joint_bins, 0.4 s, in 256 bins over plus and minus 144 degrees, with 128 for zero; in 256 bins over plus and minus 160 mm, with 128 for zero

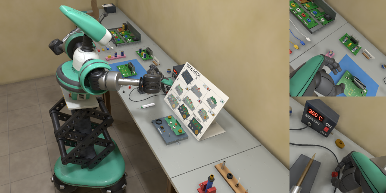R joints 105 38 -112 107 44 -69 95, 568 -110 16, 6 -1 -100, 98 -19 6, 8, tips 15 31 124, 16 63 125, 6 44 74, -10 40 66, -21 39 59. L joints 138 128 -101 128 93 -82 80, 364 424 199, 33 -72 -61, -53 -67 51, 32, tips 15 -24 124, 24 -70 125, 6 -70 125, -10 -40 66, -21 -39 60. Torso joints 193. Base. Camera -210 -1427 1096, 34 73 -60, 91 -41 2

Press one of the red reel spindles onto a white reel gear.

128 128 128 128 128 128 128 4 128 131 128 128 124 128 128 128 128 128 128 128 128 128 128 128 128 128 128 128 128 128 84 128 128 128 128 128 128 128 128 128 128 128 128 128 128 128 128 128 128 128
